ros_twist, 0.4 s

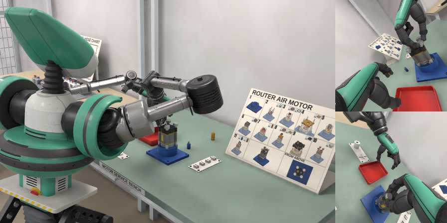R 478 -129 155, -1 0 -100, 100 9 -1, 13, tips 15 32 124, 23 61 125, 7 60 125, -10 42 57, -22 41 52. L 622 -52 120, 5 -34 -94, -12 93 -34, 68, tips 15 -5 125, 24 -88 125, 6 -88 125, -10 -40 66, -22 -39 60. Base. Camera -747 -883 722, 81 47 -34, 51 -86 1

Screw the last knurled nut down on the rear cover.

right_twist: {linear: {x: 0.000, y: 0.001, z: 0.000}, angular: {x: -0.01, y: -0.04, z: -1.97}}
right_gripper: {position: 0.000}
right_thumb: {thumb_x: 0.000, thumb_y: 0.000, thumb_z: 0.000}
right_index: {index_x: 0.000, index_y: 0.000, index_z: 0.000}
right_middle: {middle_x: 0.000, middle_y: 0.000, middle_z: 0.000}
right_ring: {ring_x: 0.000, ring_y: 0.003, ring_z: -0.002}
right_little: {little_x: 0.000, little_y: 0.000, little_z: 0.000}
left_twist: {linear: {x: 0.000, y: 0.000, z: 0.000}, angular: {x: 0.00, y: 0.00, z: 0.00}}
left_gripper: {position: 0.068}
left_thumb: {thumb_x: 0.000, thumb_y: 0.000, thumb_z: 0.000}
left_index: {index_x: 0.000, index_y: 0.000, index_z: 0.000}
left_middle: {middle_x: 0.000, middle_y: 0.000, middle_z: 0.000}
left_ring: {ring_x: 0.000, ring_y: 0.000, ring_z: 0.000}
left_little: {little_x: 0.000, little_y: 0.000, little_z: 0.000}
cmd_vel: {linear: {x: 0.000, y: 0.000}, angular: {z: 0.000}}
